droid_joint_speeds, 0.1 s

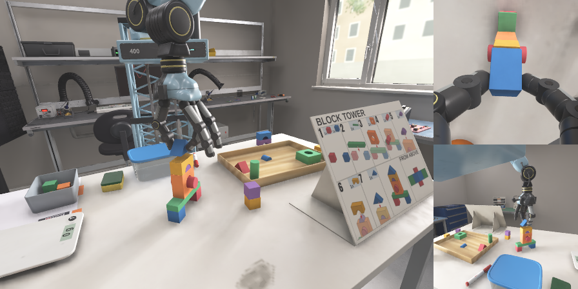R joints -47 58 -44 123 79 37 -116, 572 92 201, 0 0 -100, 49 87 0, 30, tips 0 -28 176, 30 94 176, 0 25 178, -30 95 176. Torso joints 866. Camera 1123 102 376, -93 15 -32, 17 99 -4

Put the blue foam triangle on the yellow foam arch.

[0.00, 0.02, -0.01, 0.00, 0.02, 0.02, -0.02, 0.90, 0.000, 0.000, 0.000, 0.000, 0.000, 0.000, 0.000, 0.000, 0.000, 0.000, 0.000, 0.000, -0.001]
